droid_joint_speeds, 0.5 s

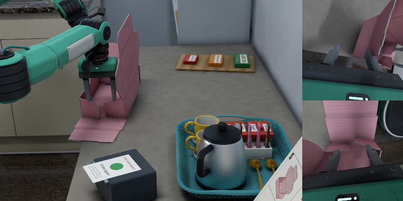R joints 92 28 -90 95 -87 85 -21, 594 -61 880, 1 9 -100, -100 2 -1, 65. L joints 110 63 -114 124 73 -45 80, 570 222 910, 52 -37 -77, 4 -89 46, 64. Torso joints 513. Base. Camera 772 -1410 1460, -2 91 -41, 100 1 -3

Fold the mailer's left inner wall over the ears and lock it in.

[0.00, 0.00, 0.00, 0.01, 0.00, 0.00, 0.01, 0.41, 0.01, -0.54, 0.00, -0.01, -0.52, -0.51, 0.54, 0.38, 0.000, 0.001, 0.000, 0.000]
